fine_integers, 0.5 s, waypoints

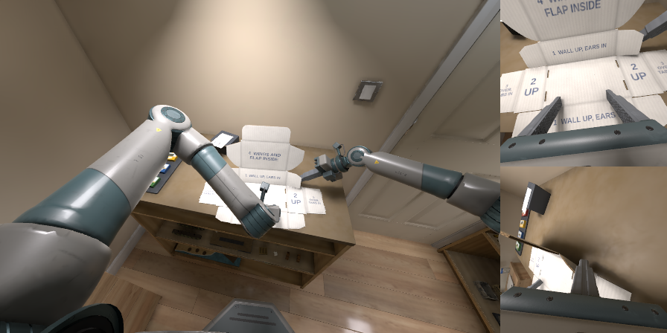R 653 -166 34, 16 67 -73, 5 -74 -67, 0. L 505 6 19, 64 0 -77, -1 -100 0, 110. Base. Camera 134 7 613, 71 7 -70, 10 -100 0
65301,-16616,3435,-23980,85,-2174,0,50464,559,1940,29551,-99,10606,10993,0,0,0

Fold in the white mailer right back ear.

61042,-11453,5816,-25616,34,-4254,0,50534,475,806,29679,-47,10292,11000,2,-10,-2
